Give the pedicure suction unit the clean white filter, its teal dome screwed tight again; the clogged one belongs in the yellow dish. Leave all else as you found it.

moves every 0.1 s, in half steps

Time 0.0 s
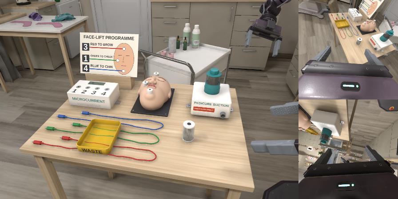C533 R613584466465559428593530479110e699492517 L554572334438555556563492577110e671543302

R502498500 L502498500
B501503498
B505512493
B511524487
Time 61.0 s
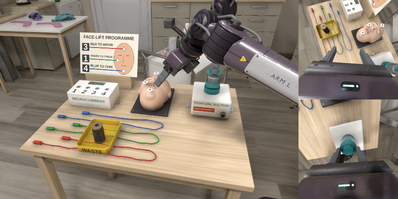C533 R560592440500600500529500596049e624498467 L509579403455582535562500579075e591561322

R502498502500412502500e493474497
R504498499500394502500
R504498499500390500500
R504498499500390500500e486470490
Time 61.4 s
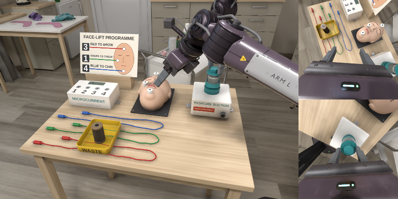C533 R560592440500600500452500587049e622492466 L509579403455582535562500579075e591561321

R502498502500392500500
R502498502500392500500
R504498499500390500500e488466488
R504498499500390500500
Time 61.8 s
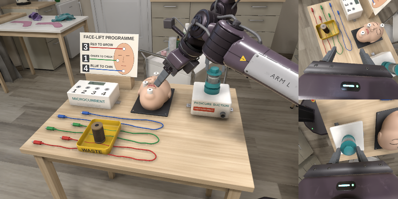C533 R560592440500600500403500522049e620485464 L509580403455582535562500579075e591561321

R504498499500392500500
R502498500500392500500
R504498499500390500500
R504498501498390500500e497490494
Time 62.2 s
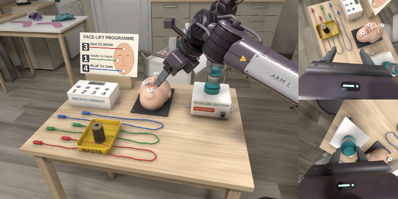C533 R560592440501600500418501443050e617478460 L509579403455582535562500579075e591561321

R502498500498390500500e500500500
R502500502500392502500e497500496
R504500501500392502500e497500496
R504498499500390500500e500506502
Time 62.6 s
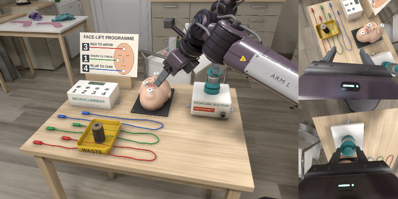C533 R560592441500600500487500401049e618478460 L509579403455582535562500579075e591561321

R502498500500390500500e500508502
R502498500500392500500e498504498
R504498499500392500500e497500496
R504498499500390500500e497500496
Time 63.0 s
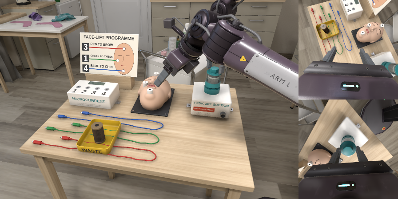C533 R560592440500600500565500424049e618478460 L509580403455582535562500579075e591561321

R504500499500394500460e497500496
R502498500500412500460e498504498
R502498500500434500460e500506502
R504498501498462500500
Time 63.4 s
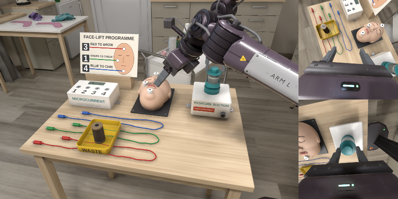C533 R560592440500600500596500474044e618478460 L509579403455582535562500579075e591561321

R504500501
R502500500500500500463
R506500499
L504498499
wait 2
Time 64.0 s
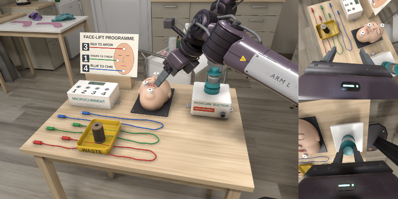C533 R559592441500600500597500476032e618478460 L509580403455582535562500579075e591561321

R506500499500546500500
R506500499500592500500
R506500499500610500500
R506500499500612500500
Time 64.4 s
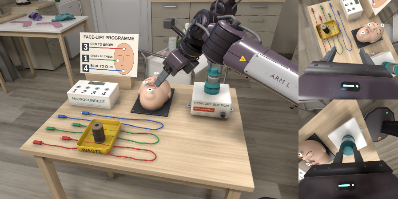C533 R559592441500600500570500429032e619483463 L509580403455582535562500579075e591561321

R506500499500612500500
R506500499500610500500
R506500499500610500500
R506500499500612500500
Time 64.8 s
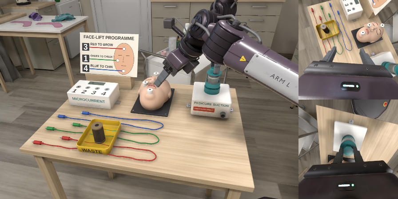C533 R559592441500600500495500400032e622491465 L509580403455582535562500579075e591561321

R506500499500612500500
R506500499500612500500
R506500499500612500500
R506500499500610500500e500514498
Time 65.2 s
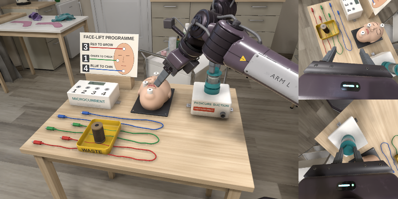C533 R559592441500600500422500438032e624498467 L509580403455582535562500579075e591561321

R506500499500610500500e500504498
R506500499500612500500e500502498
R506500499500612500500e500500498
R506500499500612500500e500502498
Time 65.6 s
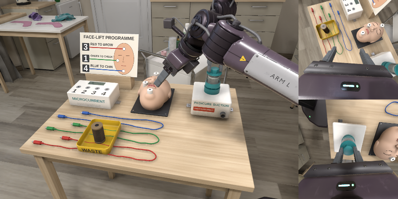C533 R559592441500600500401500516032e624498467 L509580403455582535562500579075e591561321

R506500499500612500500e500504498
R506500499500610500500e500504498
R506500499500612500500e495500497
R506500499500612500500e495502497
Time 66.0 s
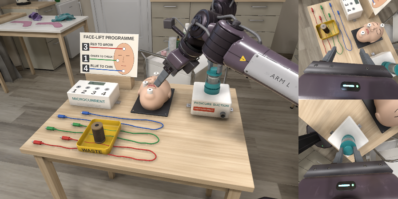C533 R559592441500600500446500584032e624498467 L509580403455582535562500579075e591561321

R506500499500612500500e495500497
R506500499500608500514
R506500499500590500500e500504498
R506500499500566500517e495492497
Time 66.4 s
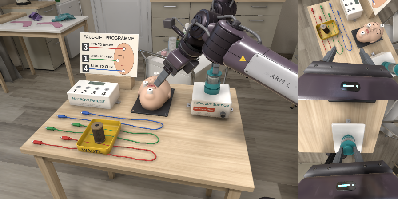C533 R560593441500600500520500598038e624499467 L509580403455582535562500579075e591561321

R504498499500536500500
R502498500500504500500
R502498500500456500500
R502498500500412502500
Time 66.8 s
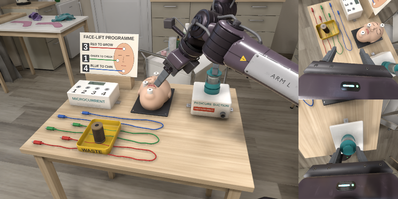C533 R560593440500600500521500598049e623497466 L509580403455582535562500579075e591561321

R504498499500394500500e491468494
R504498501500392500500
R502498500500390500500
R502498500500390500500
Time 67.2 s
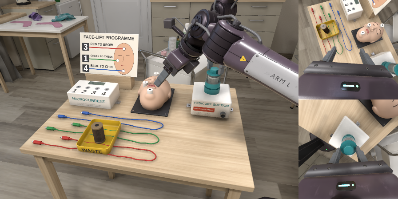C533 R560593440500600500442500582049e621491465 L509580403455582535562500579075e591561321

R502498500500392500500e487470486
R504498501500392500500
R504498501500390500500e490468488
R504498499498390500500
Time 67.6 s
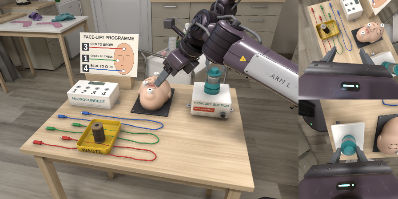C533 R560593440500600500401500512049e619483463 L509580403455582535562500579075e591561321

R502498500498392500500e488464482
R502498500500392502500e492480487
R504498499500390502500e497498496
R504500499500390500500e500506502
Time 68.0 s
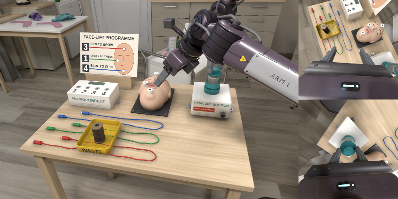C533 R560592440500600500425500434049e618479461 L509579403455582535562500579075e591561321

R504500501500392500500e497500496
R504498501500392500500e497498496
R504498499500390500500e497500496
R502498500500390500500e498504498
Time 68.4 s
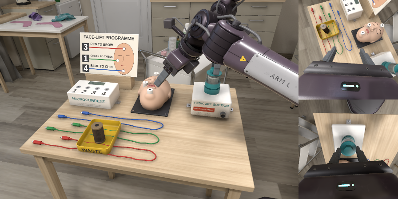C533 R560593440500600500498500400049e618478460 L509580403455582535562500579075e591561321

R502498500500390500500e500506502
R502498500500392500500e500506502
R504500501500390500500e497500496
R504500501500394500460e497500496
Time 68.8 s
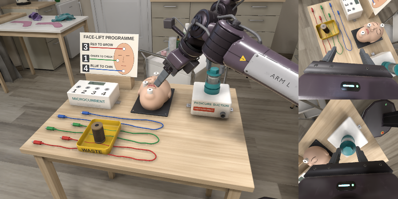C533 R560593441500600500573500432049e617479460 L509580403455582535562500579075e591561321

R504498499500412500460e497500496
R502498500498434500460e500508502
R502498500500464500500
R504500499500490500465
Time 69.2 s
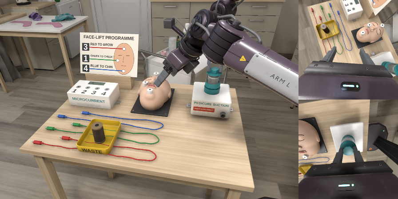C533 R559592441500600500597500475032e618479461 L509580403455582535562500579075e591561321

hold
hold
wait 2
R506500499500546500500
R506500499500592500500
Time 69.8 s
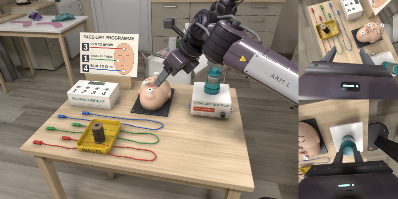C533 R559592441500600500593500463032e618480461 L509580403455582535562500579075e591561321

R506500499498610500500
R506500499498612500500
R506500499500612500500
R506500499500612500500
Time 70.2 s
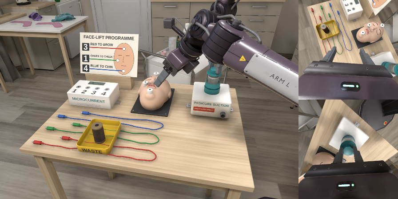C533 R559593441500600500536500407032e621488465 L509580403455582535562500579075e591561321

R506500499500612500500
R506500499500612500500
R506500499500612500500
R506500499500612500500
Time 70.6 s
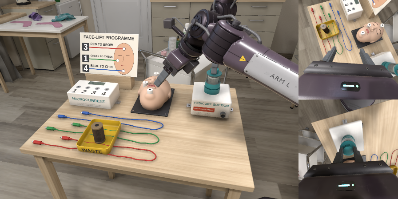C533 R559593441500600500454500411031e623495466 L509580403455582535562500579075e591561321

R506500499500610500500
R506500499498612500500e502512500
R506500499498612500500e498502498
R506500499500610500500e500502498
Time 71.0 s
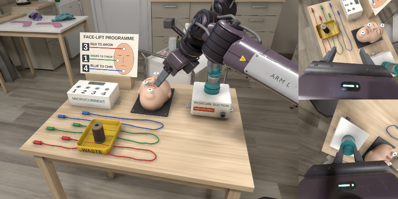C533 R559593441500600500403500474031e624498467 L509580403455582535562500579075e591561321

R506500499500612500500e500500498
R506500499500612500500e497502496
R506500499500612500500e500504498
R506500499500612500500e500506498
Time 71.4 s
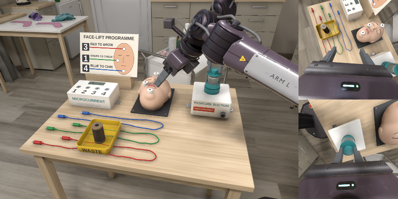C533 R559593441500600500416500555031e624499466 L509580403455582535562500579075e591561321

R506500499500610500500e500502498
R506500499500610500500e500500498
R506500499500612500500e500502498
R506500499500608500514e502502500
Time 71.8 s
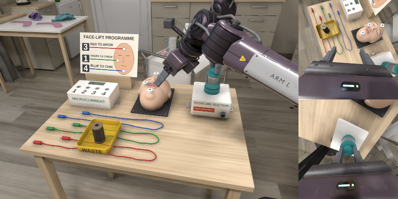C533 R559593441500600500484500599031e624499466 L509580403455582535562500579075e591561321

R506500499500592500500
R506500499500570500518e500506498
R506500499500540500500
hold
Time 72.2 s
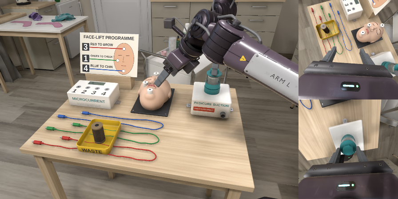C533 R560593440500600500536500593049e624500467 L509579403455582535562500579075e591561321

hold
R502498500500492500500
R502498500500454500500e495486497
R504498499500412500500
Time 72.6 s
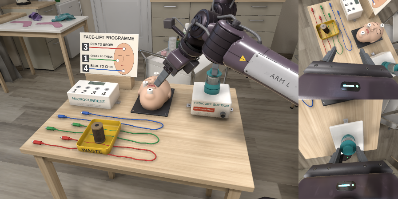C533 R560593441500600500522500597049e624499466 L509580403455582535562500579075e591561321

R504498499500394500500e489468494
R504498499500392500500
R502498502500392500500
R502498502500390500500
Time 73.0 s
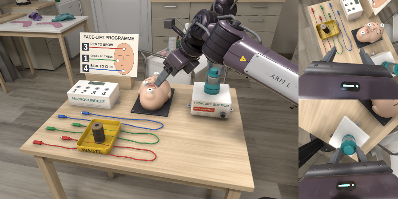C533 R560593440501600500444500583049e622492465 L509580403455582535562500579075e591561321

R504498499500390502500e488466492
R504498499498390500500
R502498500500390500500
R502498500500392500500e487468484
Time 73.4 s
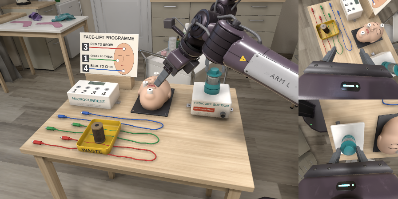C533 R560593440500600500401500513049e619485463 L509580403455582535562500579075e591561321

R504498501500392500500
R504498501500392500500
R504498499498392500500e494488491
R504498499498390500500e497500496
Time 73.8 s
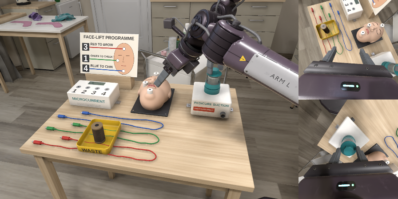C533 R560593440501600500423500436049e617479460 L509580403455582535562500579075e591561321

R502500502500390502500e500506502
R502500500500390502500e500508502
R504498499500392500500e497502496
R504498499500392500500e497500496
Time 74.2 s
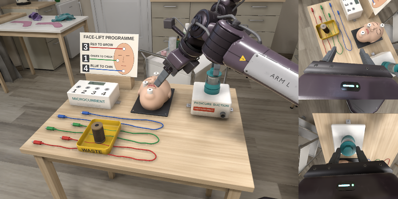C533 R560593441500600500496500400049e618479460 L509580403455582535562500579075e591561321

R504498499500390500500e497500496
R502498500500390500500e497500496
R502498500500390500500e497500496
R502498502500394500460e498506498
